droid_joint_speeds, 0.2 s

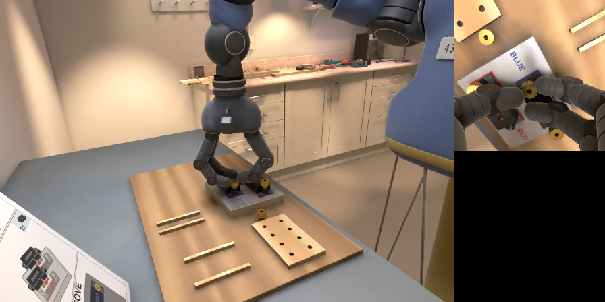R joints 122 34 -123 131 -63 10 -149, 574 -150 54, 0 0 -100, 87 -49 0, 5, tips 0 -17 158, 15 15 161, -15 5 157. Torso joints 607. Camera 749 333 319, -30 -89 -36, -94 34 -6

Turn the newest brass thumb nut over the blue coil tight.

[-0.05, 0.01, 0.07, 0.00, -0.05, 0.00, 1.79, 1.00, 0.000, 0.010, -0.004, 0.000, -0.014, -0.005, 0.000, -0.006, -0.004, 0.000]
